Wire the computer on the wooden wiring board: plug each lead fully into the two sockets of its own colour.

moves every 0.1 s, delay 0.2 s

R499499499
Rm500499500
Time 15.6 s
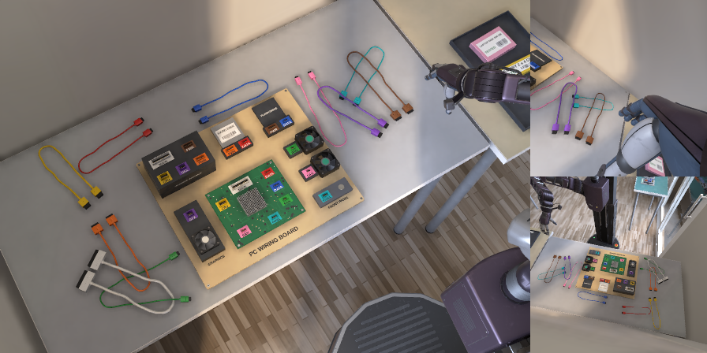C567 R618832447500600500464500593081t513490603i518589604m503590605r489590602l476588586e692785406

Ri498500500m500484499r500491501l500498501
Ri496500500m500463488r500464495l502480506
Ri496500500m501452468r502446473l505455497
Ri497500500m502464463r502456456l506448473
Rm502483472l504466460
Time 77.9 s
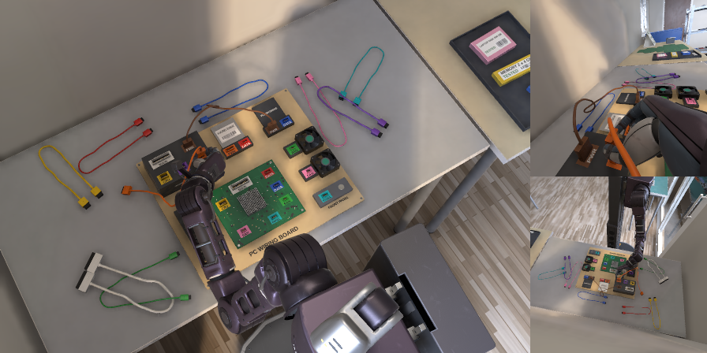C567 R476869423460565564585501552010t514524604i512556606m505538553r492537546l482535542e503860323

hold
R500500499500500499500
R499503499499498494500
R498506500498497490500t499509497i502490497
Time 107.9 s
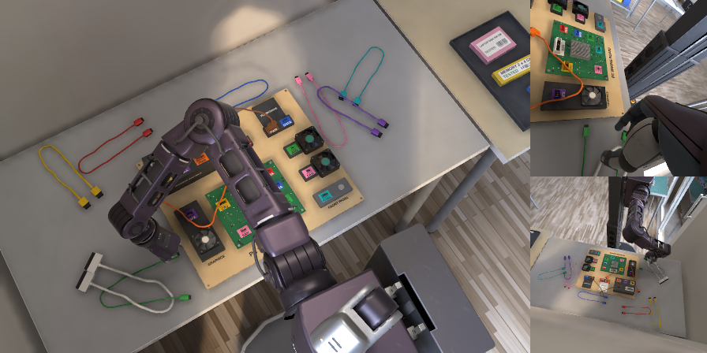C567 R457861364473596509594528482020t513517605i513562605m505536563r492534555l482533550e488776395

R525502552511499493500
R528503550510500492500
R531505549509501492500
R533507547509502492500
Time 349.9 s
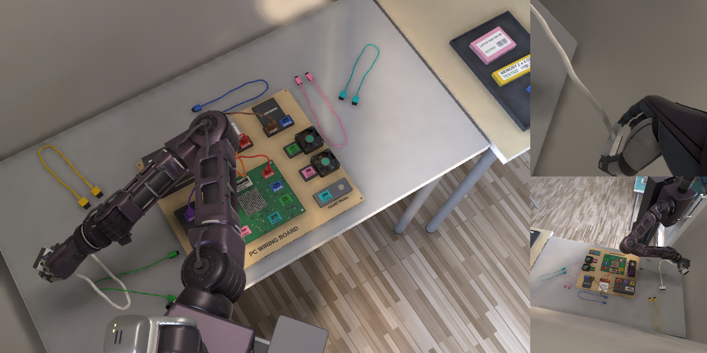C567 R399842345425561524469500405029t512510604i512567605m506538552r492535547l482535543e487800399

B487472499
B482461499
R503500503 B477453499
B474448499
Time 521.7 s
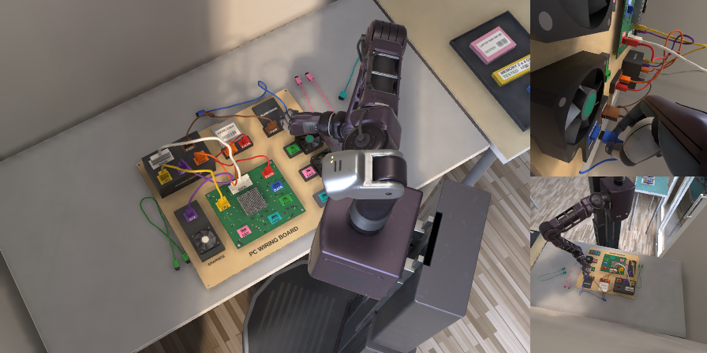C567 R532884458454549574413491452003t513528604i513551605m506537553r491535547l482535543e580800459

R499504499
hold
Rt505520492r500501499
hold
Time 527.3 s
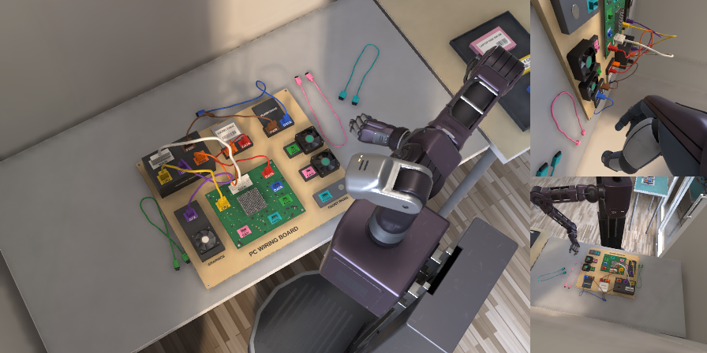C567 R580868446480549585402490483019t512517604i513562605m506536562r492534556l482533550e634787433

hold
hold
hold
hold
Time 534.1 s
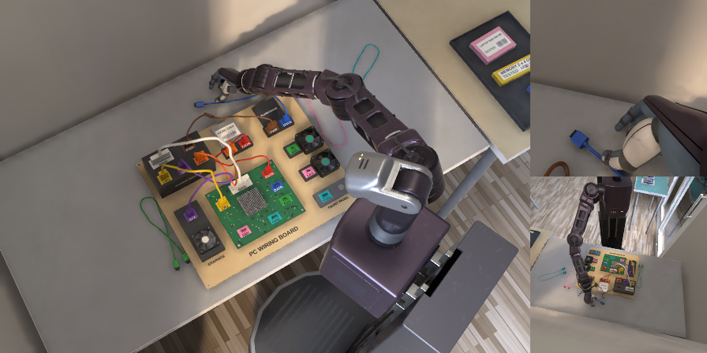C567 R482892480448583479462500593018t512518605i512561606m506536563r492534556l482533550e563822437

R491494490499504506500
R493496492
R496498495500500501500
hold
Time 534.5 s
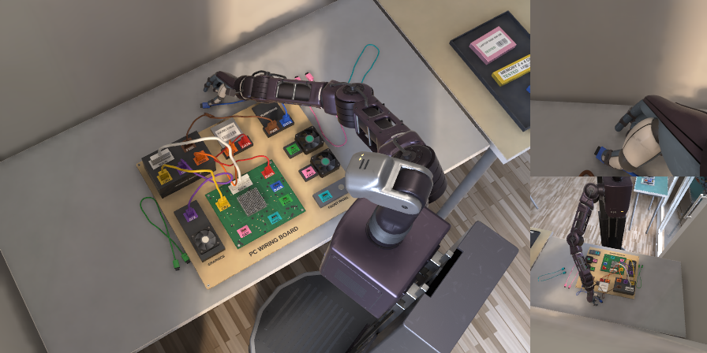C567 R478889476437575480469500595018t513518605i512561606m506536563r492534556l482533550e567828435

hold
hold
hold
hold
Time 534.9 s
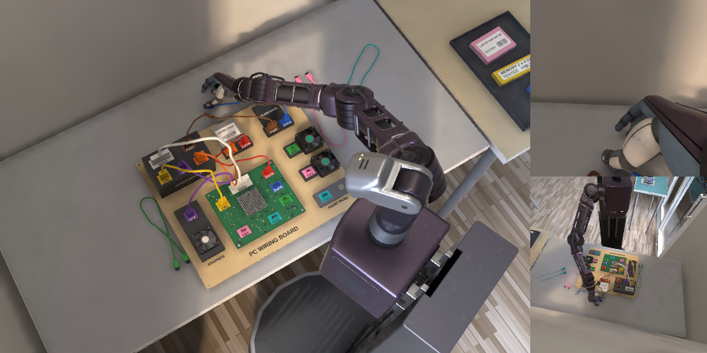C567 R477888475436574480469500595018t513518605i512561606m506536563r492534556l482533550e567829434

hold
R506502494500508500500t500504499i500496499r500500499
R512504493500515501500t500508498i501491498m500500498r500500498l501500499
R513507495500513501500t500503500i500497500m500501500r500500499l501500500
R508510496t501505499i501495499m500500499r500500499l500500499
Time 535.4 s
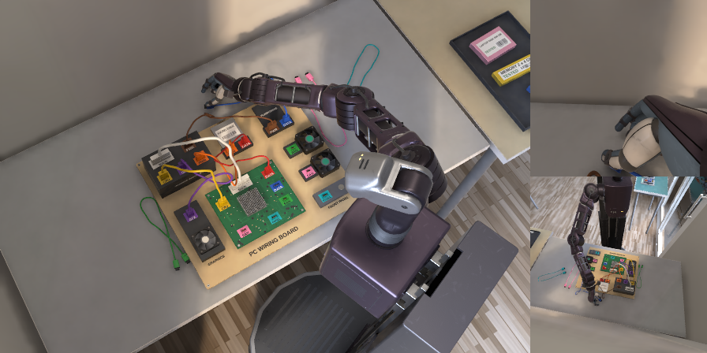C567 R478889474435574484476501597015t513520604i512559605m506536562r492534556l482533550e571835431

R502512496t500497501i500503501m500500501r500500501l500500501
R499511496
R499506497
hold
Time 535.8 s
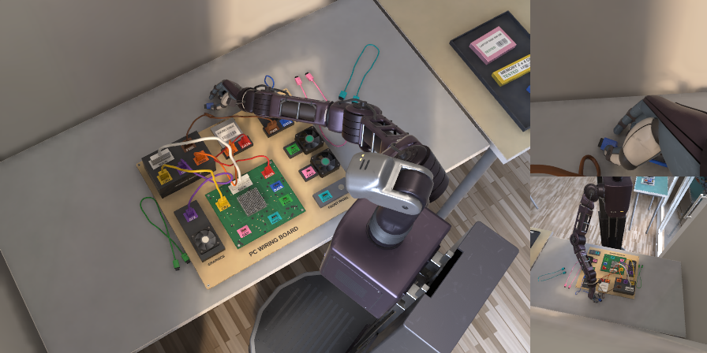C567 R481893473434574489484500599009t513524604i513555604m506536562r492534555l482533549e571838428

Rt500499500
hold
hold
R499501499
hold
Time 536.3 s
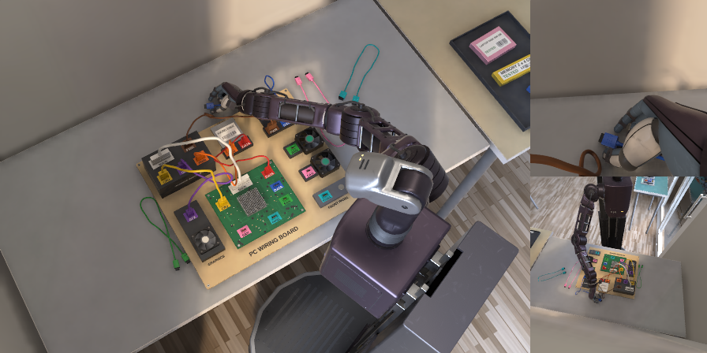C567 R481894473434574489484501599014t513520604i513558605m506536562r492534556l482533550e571839427

R500501499
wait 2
Rt499504500i499495500
hold
Rt500505500i500495500
Rt500504500i501494500
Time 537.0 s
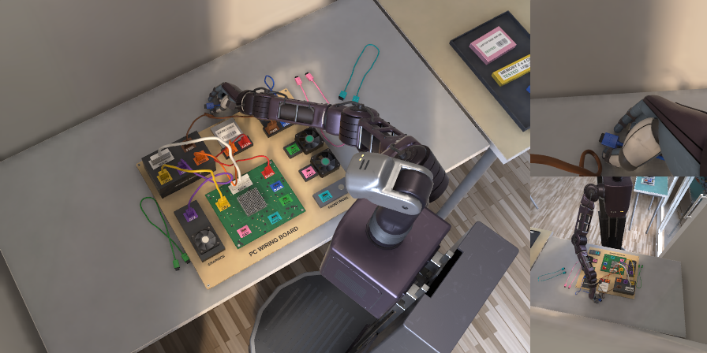C567 R481895473433574489484500599014t513521604i513558605m506536562r492534556l482533550e570839427

Rt500504500i501494500
Rt499504500i500493500
Rt500503499i500495498
Rt501510497i502488496m500500498r500500498l500500499
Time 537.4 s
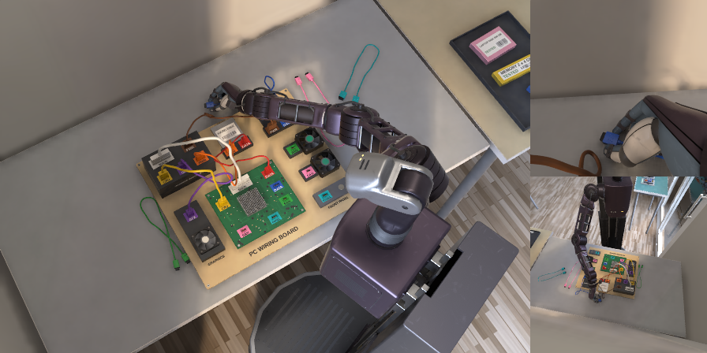C567 R481895473433574489484500599006t513525605i513553606m506536562r492534556l482533550e570839427

Rt501517494i503482492m500500497l500500498
Rt501519493i503481492r500500497l501500498
R500499499t501520493i503480492m500500497l501500498
R500496499m500500497r500500498l501500498
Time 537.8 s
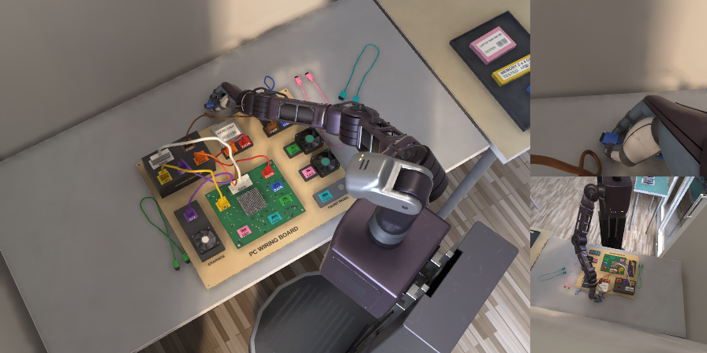C567 R481895473433574489484500599004t513526604i513550605m506536560r492534554l482533549e570839427

R500492500t501516495i502484494r500500498e504495506
R501486501t503510497i496489496m500500497r500500498l500500498
R502487501t507508498i496491497r500500498l500500498
R501492500i500491497m500500497r500500498
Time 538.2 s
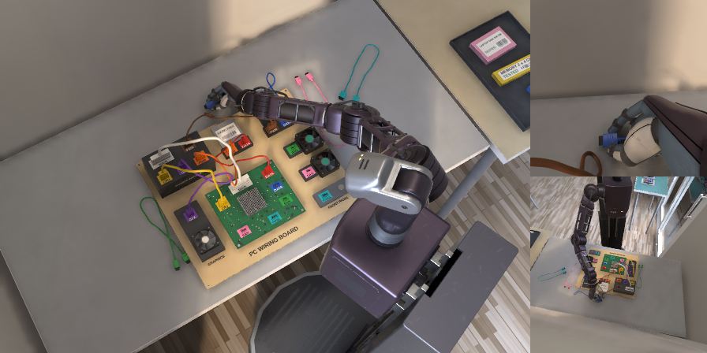C567 R481893473434574489484501599002t509528604i519549606m506536557r492534552l483533547e571838428

Ri501491497r500500498l500500498
Rt501510497m500501498r500501498l500501498
hold
hold
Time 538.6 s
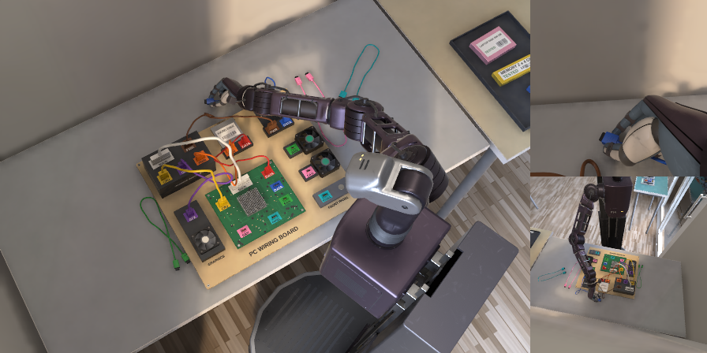C567 R481890474434574489484501599005t515526605i513550606m506537554r492533549l482533544e573836430

R502486501501500500500
R505472503502499499500t499509497r500501499l500501500
R510461502506494497500
R514459498511489493500t499510497i501490496
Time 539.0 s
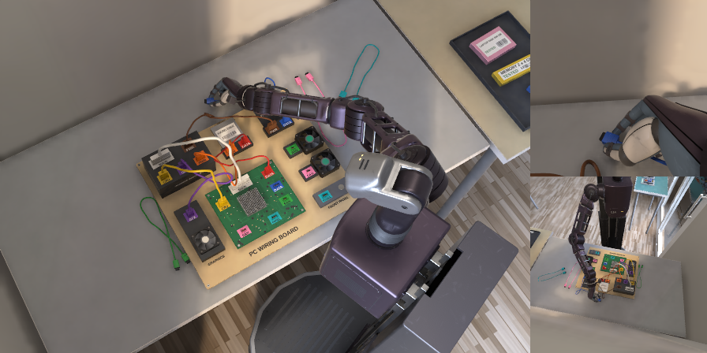C567 R482887474434574489484500599005t515526604i513551606m506538553r492534548l482534543e575835432

R516462494514487491500r499501499e526475519
R516469491515486491500t501512497i502488496e524476516
R516476488515486491500t501514495i502486495
R516479487515486490500t501516494i503484494
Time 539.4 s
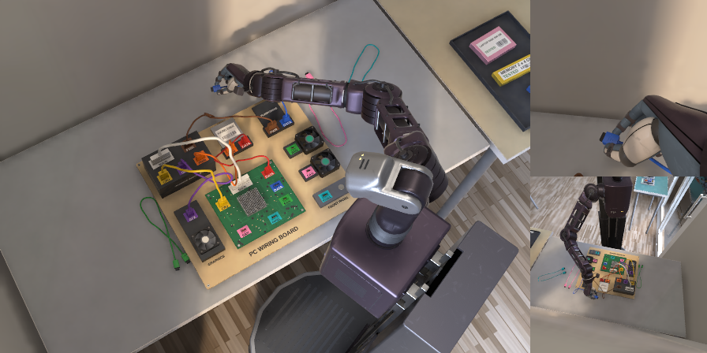C567 R488871474443582493469486594005t513526604i513551605m506538553r492536547l482535543e586825439

R516482486515486490500t501518494i503482493
R516485485515486491500t501519493i503480492
R516488484515486491500
R516490484515485490500t501513496i500486495l500500499
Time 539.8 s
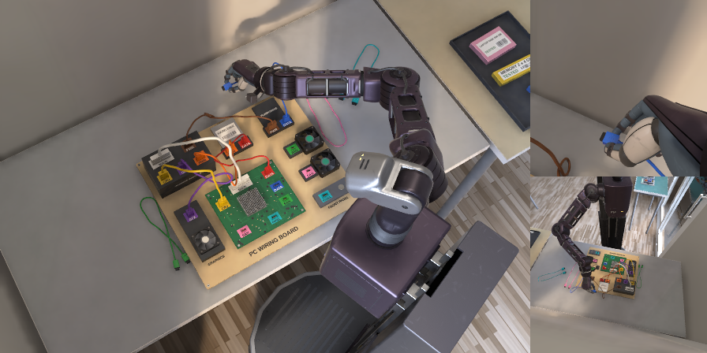C567 R494864470454589500451474583004t514527604i513551605m506538553r491536547l482535543e592820442

R516492483515486490500t506510497
R516493482515486491500t502500500i495501500m500500499
R516496481515486491500t503502500i499497499
R513497484512489492500t503497503i499503503m499499509r500498509l501498508
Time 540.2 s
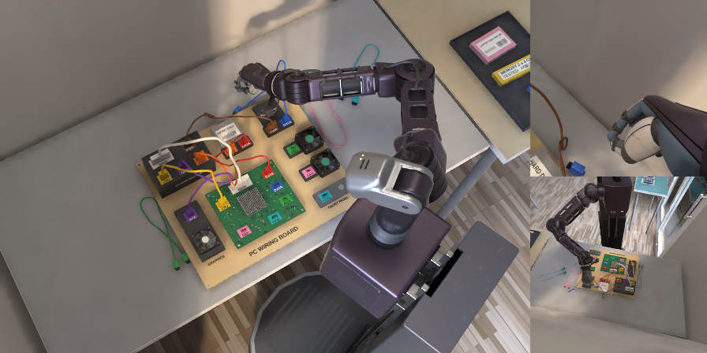C567 R502860463466593514429465562000t510535601i515541603m506538553r491536547l481535542e601814443

Rt503498503
R501499497501498499500t503500502i499500501
Rt502504500
Rt501505499i501494498
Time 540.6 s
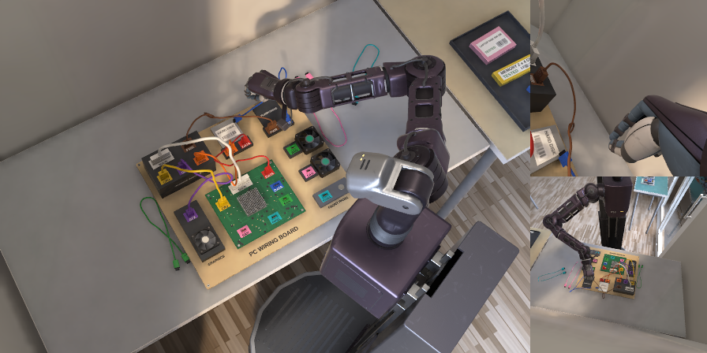C567 R507859459472593523420464547000t511533604i514544606m505536559r491534553l482533548e604812444

Rt502511496i503487495m500500499r500500498l500500498
Rt501507497i501491497m501500497l501500498
Rt501504498i499495498r500500497
Rt501503499m500500497r500500498l500500498
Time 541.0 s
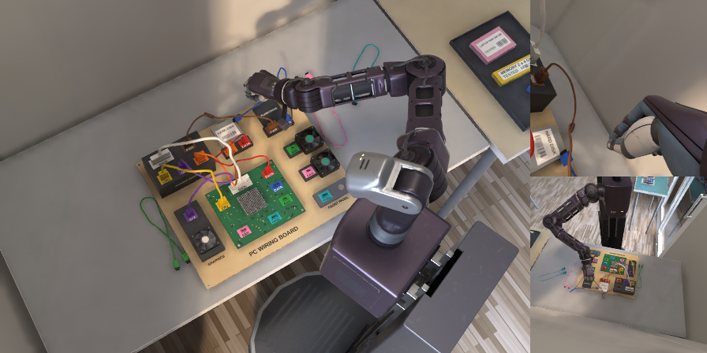C567 R507859459472593523419464547000t512534604i516542605m505537562r491534555l482533550e604812444

Rm500500498r500500498l500500498
Rt502505499i500499499m500500499r500501498l500501499
Rt502505499i499500500m500500501r500501500
Ri500501500m500500502r500500501l500500501
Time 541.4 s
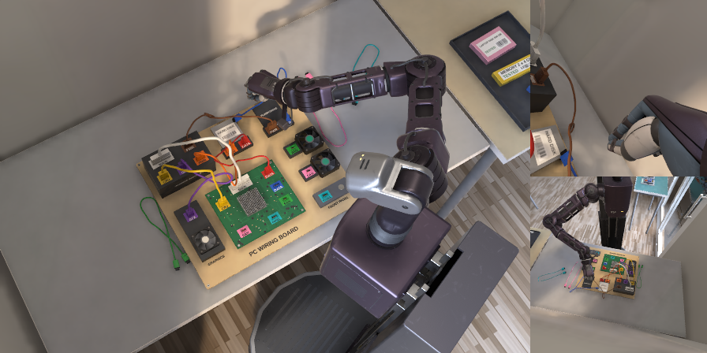C567 R507859459472593523419464547000t511532605i515540604m505537558r491534552l482533547e604812444

Rt501504499
Rt502505498i501498499
Rt501503499i500499500
Ri500501500m500500501r500500501l500500501
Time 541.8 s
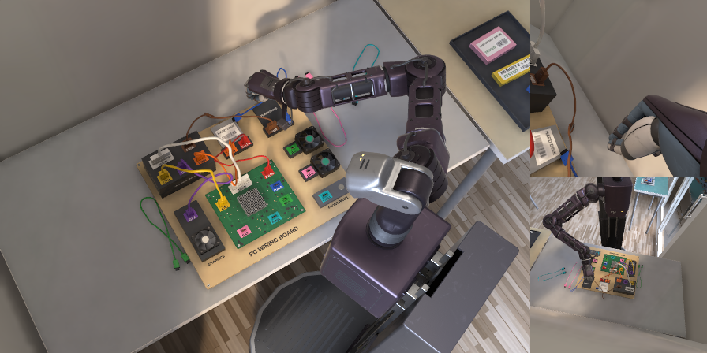C567 R507859459472593522419464547000t511533605i515541605m505537559r491534553l482533548e604812444

Rt501504499i500500499
Rt502506499i501497499m500500499r500501500l501500500
Rt501504499i500499500r500500499
Rt501503499i500501500m500500499
